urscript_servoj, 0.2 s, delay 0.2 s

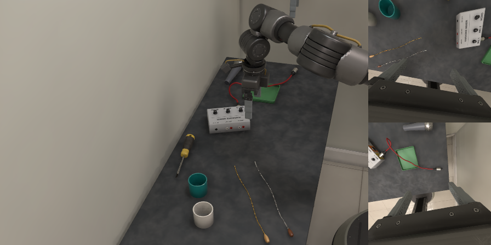R joints 137 23 -129 81 -81 44 133, 561 -292 1140, 0 1 -100, 4 -100 -1, 93. L joints 120 20 -115 78 -83 30 144, 593 225 1051, 0 0 -100, 0 -100 0, 110. Torso joints 673. Camera 320 1376 1906, 32 -72 -61, -93 -35 -8
servoj([2.3885, 0.4084, -2.2577, 1.4089, -1.4197, 0.7720, 2.3260]) # right
rq_move(40) # right
servoj([2.1028, 0.3492, -2.0004, 1.3622, -1.4569, 0.5298, 2.5101]) # left
rq_move(0) # left
set_torso([0.673])

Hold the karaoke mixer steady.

servoj([2.3049, 0.3823, -2.2703, 1.4169, -1.1762, 0.7746, 2.0851]) # right
rq_move(174) # right
servoj([2.1021, 0.2569, -2.0993, 1.3522, -1.3084, 0.5104, 2.6833]) # left
